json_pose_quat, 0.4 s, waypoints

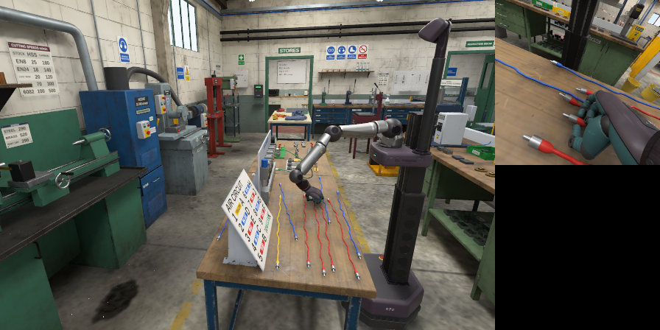R 496 182 -5, -1 -34 -94, -100 1 1, 5, tips 18 32 105, 18 62 107, 6 43 74, -10 40 66, -21 39 59. Base. Camera 645 1697 709, 16 -94 -31, -99 -16 -2
{"arm": {"position": [0.496, 0.182, -0.005], "rotation": [0.125, 0.693, -0.700, 0.119], "gripper": 0.005, "thumb": [0.018, 0.032, 0.105], "index": [0.018, 0.062, 0.107], "middle": [0.006, 0.043, 0.074], "ring": [-0.010, 0.040, 0.066], "little": [-0.021, 0.039, 0.059]}, "base": [0.000, 0.000, 0.000]}

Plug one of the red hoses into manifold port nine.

{"arm": {"position": [0.495, 0.182, -0.010], "rotation": [0.124, 0.693, -0.700, 0.120], "gripper": 0.013, "thumb": [0.017, 0.027, 0.108], "index": [0.017, 0.068, 0.109], "ring": [-0.010, 0.040, 0.067], "little": [-0.021, 0.040, 0.059]}}
